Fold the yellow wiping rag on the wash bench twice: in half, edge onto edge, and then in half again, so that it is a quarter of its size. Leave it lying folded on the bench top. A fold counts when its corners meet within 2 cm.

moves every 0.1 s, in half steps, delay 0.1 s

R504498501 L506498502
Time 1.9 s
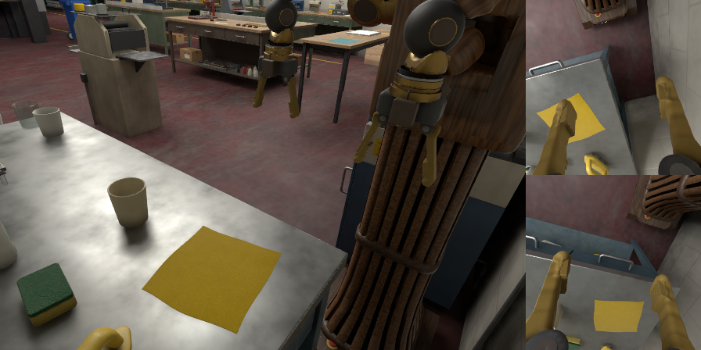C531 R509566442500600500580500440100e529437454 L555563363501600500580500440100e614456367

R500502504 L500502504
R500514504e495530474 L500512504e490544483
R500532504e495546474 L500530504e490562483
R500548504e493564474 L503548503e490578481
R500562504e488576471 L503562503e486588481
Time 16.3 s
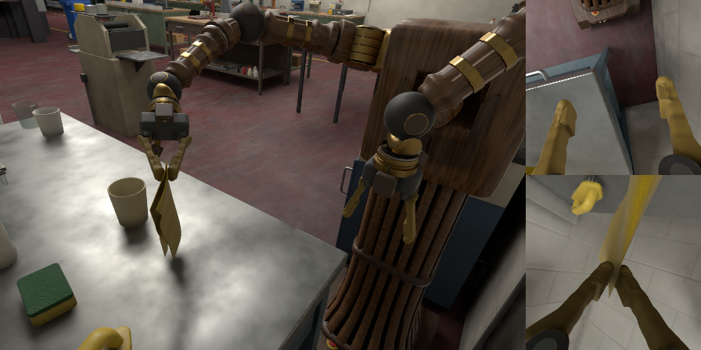C531 R461570362519542411596512526003e493517473 L556593363501600500580500440100e614486366

R615590529520488573500
R619592531518490572500
R622592530516490571500
R619590531512492565500
R617586530509494562500
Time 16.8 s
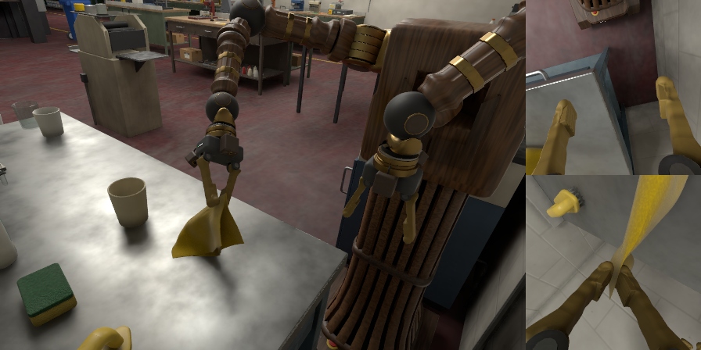C531 R483588366501557418578551536003e493514478 L556593363501600500580500440100e614486366

R613580530507496557500
R610574527504496553500e502544410
R604566527505496547500e506550405
R596560524504494543500
R584552521503494536500
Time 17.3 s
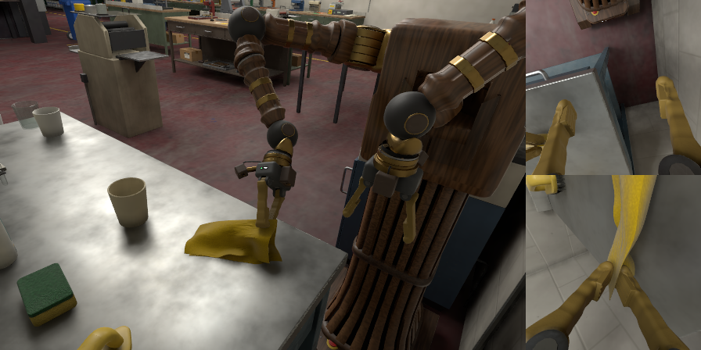C531 R505605371481558420551575542003e493520467 L556593363501600500580500440100e614486366

R570542518502494531500
R552532515503494525500
R539524511504494517500
R523514507503496510500
hold
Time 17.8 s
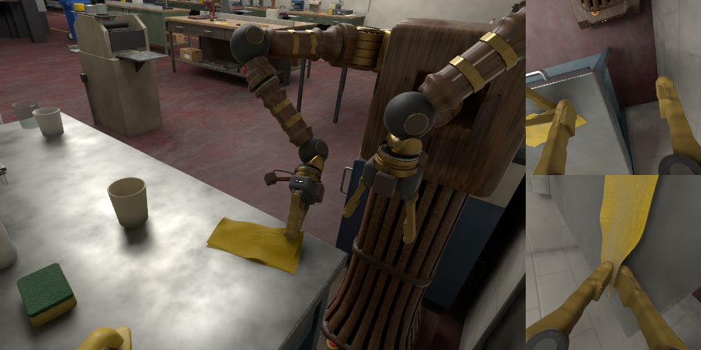C531 R518613375473555421533583546003e495527454 L556593363501600500580500440100e614486366

hold
hold
hold
R494480500485512472500
R484460496469526444500e477524573
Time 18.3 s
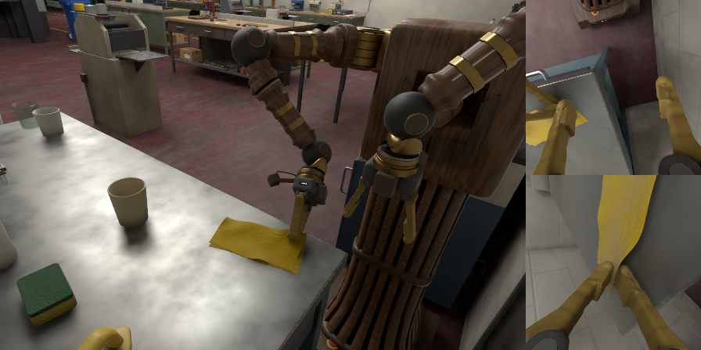C531 R520614375473554421532583546003e496528452 L556593363501600500580500440100e614486366

R470442499456536417500e473536614 Le492528482
R459434505449542402500e478542629
R446430511447546392500e487544633
R434436514445550385500e498550622
R423448519447552375500e507554611
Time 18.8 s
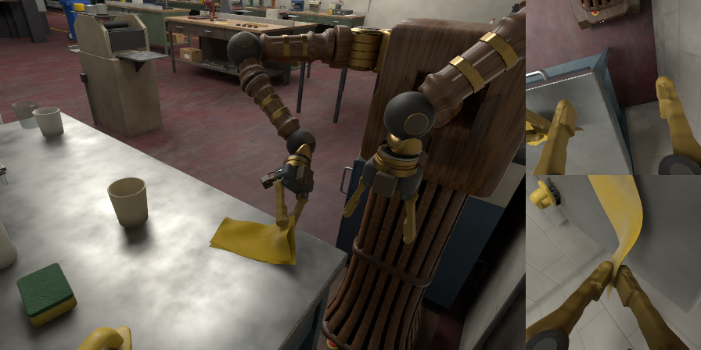C531 R513603374480543412583555509003e491534474 L556593363501600500580500440100e614486366

R416464522450554368500
R414484526452556362500
R415502528456556359500
R419520530458558358500
R425534530457558360500
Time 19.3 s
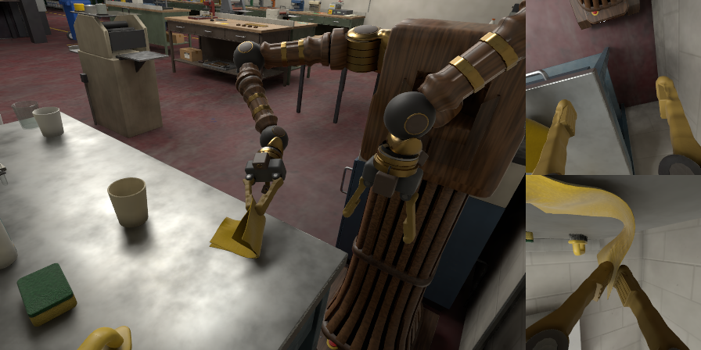C531 R496598378480531407588465469003e494543495 L556593363501600500580500440100e614486366

R433546531456558364500e517564507
R444552531457558371500e517566500
R458556530466556387500
R473554530478554405500
R490550526502544432500
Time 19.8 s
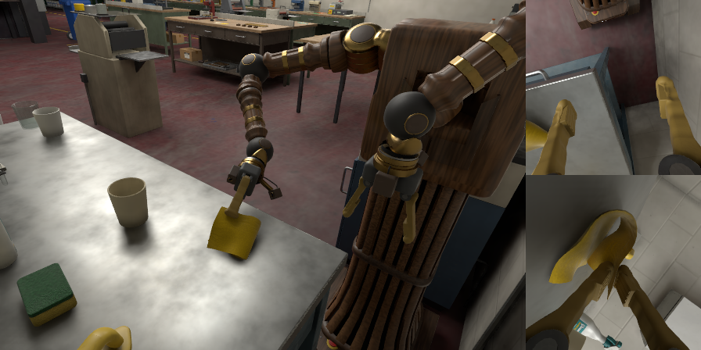C531 R484608383470529409513407466003e497552502 L556593363501600500580500440100e614486366

R503544525521532453500
R508530518524518473500
hold
hold
hold
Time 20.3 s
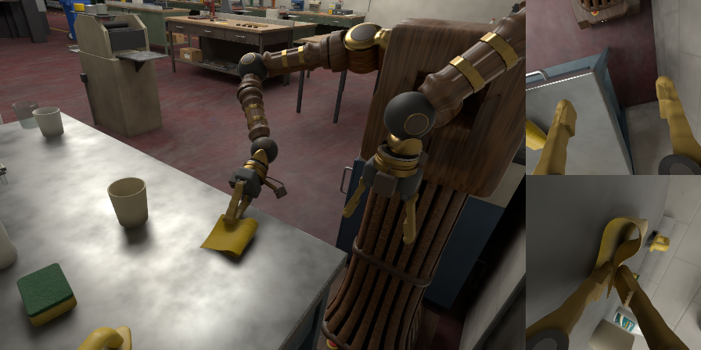C531 R484614387464545418481411459003e497552500 L556593363501600500580500440100e614486366

R503502503503500499500
hold
hold
hold
R502490505494500504500
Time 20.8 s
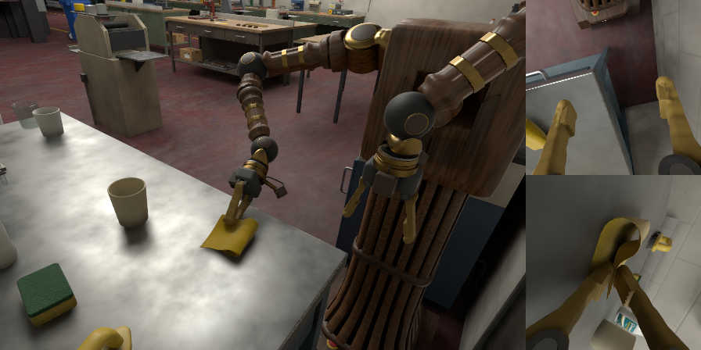C531 R484615387464547419481412457003e496551500 L556593363501600500580500440100e614486366

R504482506486500507500
R508478507484500508500
R511480509486500507500
R515490510495500502500
R515500510505500498500
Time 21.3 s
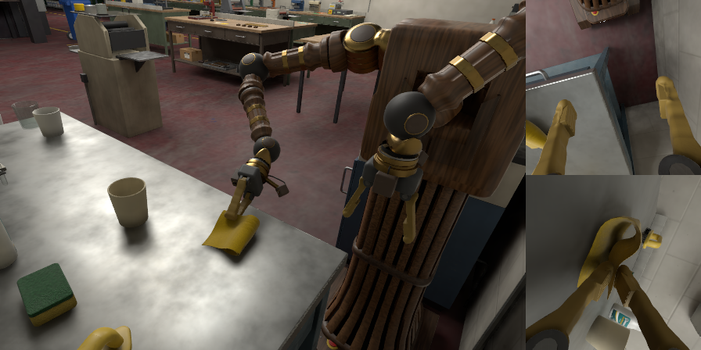C531 R485612387463539416484408464003e497552502 L556593363501600500580500440100e614486366

R514512508511500494500
R510516506514500493500
R507514505511500494500
hold
hold
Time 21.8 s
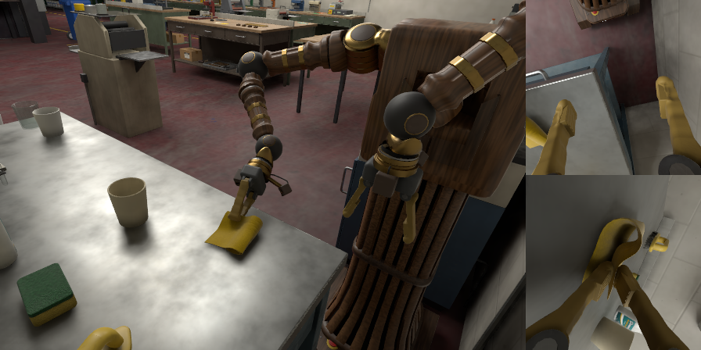C531 R487614388464546419481411458003e497551501 L556593363501600500580500440100e614486366

hold
R503500503
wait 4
R500502504
hold
hold
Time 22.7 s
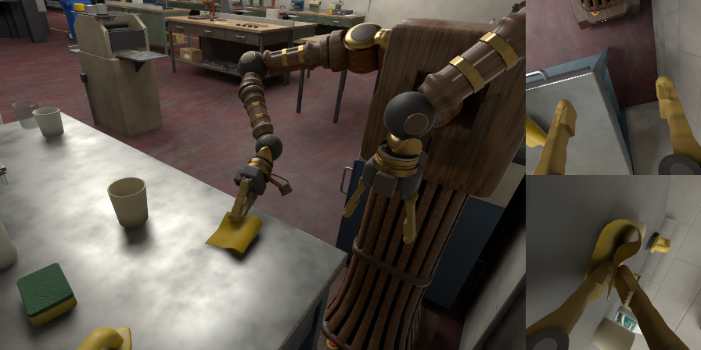C531 R487614388464547419481412458003e497551501 L556593363501600500580500440100e614486366

R501500503
hold
hold
R499490497487498510500
R495478491477496519500
R499466487481488537500
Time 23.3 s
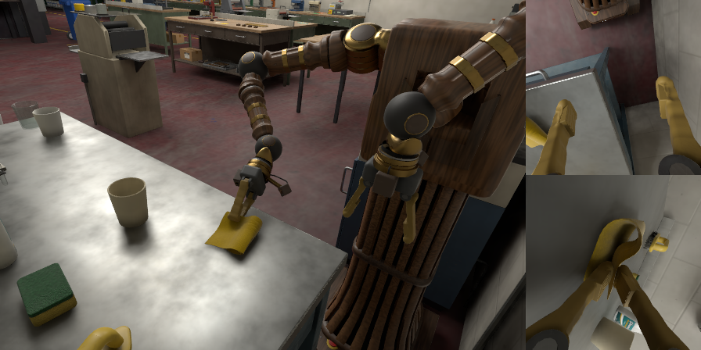C531 R486613388464543418483410460003e497551501 L556593363501600500580500440100e614486366

R507456481493478555500e501522481
R522450479512468576500
R534448479528462591500
R538454485535464590500
R538462492533472578500
